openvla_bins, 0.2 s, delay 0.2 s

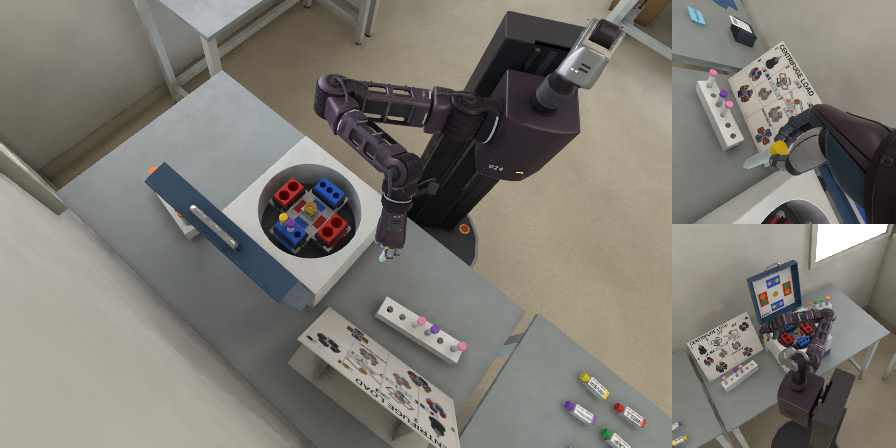R 127 49 966, -9 40 91, -7 91 -41, 14, tips 13 26 105, 20 54 106, 6 53 106, -9 35 47, -18 35 43. Base. Camera 1932, 10 -38 -92

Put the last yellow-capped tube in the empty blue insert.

109 96 133 126 129 130 0 128 128 128 128 128 128 128 128 128 128 128 128 128 128 128 128 128 128
